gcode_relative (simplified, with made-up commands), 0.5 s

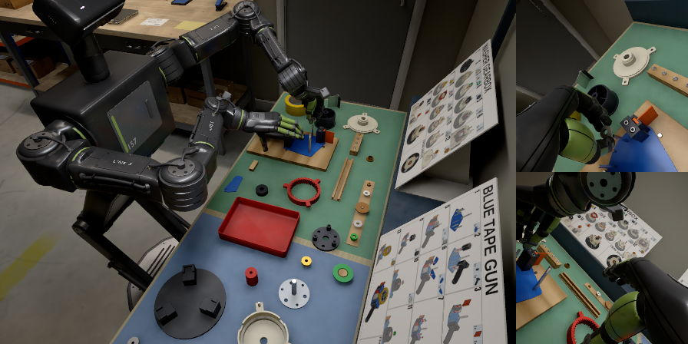R 428 202 157, 42 18 -89, 81 38 46, 96, tips 15 -12 123, 21 106 124, 4 106 125, -13 107 122, -28 104 102. L 464 407 104, 1 0 -100, -27 -96 0, 13, tips 15 -33 124, 24 -61 125, 7 -61 125, -10 -42 58, -22 -41 52. Base. Camera 713 -524 799, -33 63 -70, 92 40 -7

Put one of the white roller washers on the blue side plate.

T1 G91 G1 X0.7 Y0.1 Z0.3 A0.3 B-0.1 C0.0 S96.0
T2 G91 G1 X-0.5 Y0.8 Z-13.4 A0.0 B0.0 C0.0 S0.0
